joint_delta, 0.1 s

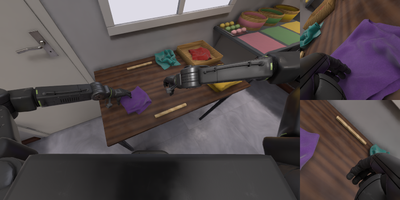R joints 103 45 -118 127 47 -57 79, 462 -99 899, 0 -1 -100, 94 35 -1, 50, tips 13 8 104, 17 71 105, 3 71 105, -10 71 102, -23 72 92. L joints 77 58 -110 110 62 -25 13, 467 166 777, 3 -3 -100, -62 78 -4, 77, tips 13 6 104, 17 -84 105, 3 -84 105, -10 -85 103, -23 -84 88. Torso joints 680. Base. Head 0 58. Camera 123 1 1336, 53 0 -85, 0 -100 0

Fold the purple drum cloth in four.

R500500500500500500500501t500500500i501501500r500500500l500499500 L496497500497496502502499t500500500m500500500r500500500l500500500 B500500500 E500500
